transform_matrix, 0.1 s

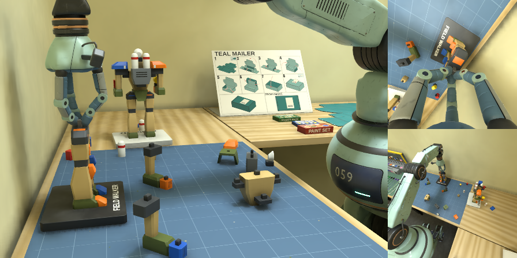R 648 -112 953, -3 -1 -100, 96 -29 -2, 0, tips 0 -7 145, -2 9 142, -7 2 145. Base. Camera 776 585 1099, -45 -86 -23, -89 46 0
matrix: 0.287 0.958 -0.027 0.648 0.958 -0.287 -0.009 -0.112 -0.016 -0.024 -1.000 0.953; gripper: 0.000; thumb: 0.000 -0.007 0.145; index: -0.002 0.009 0.142; middle: -0.007 0.002 0.145
base: 0.000 0.000 0.000

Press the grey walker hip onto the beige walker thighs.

matrix: 0.287 0.957 -0.025 0.649 0.958 -0.288 -0.008 -0.111 -0.015 -0.022 -1.000 0.953; thumb: 0.000 -0.009 0.145; index: -0.001 0.010 0.142; middle: -0.008 0.003 0.145
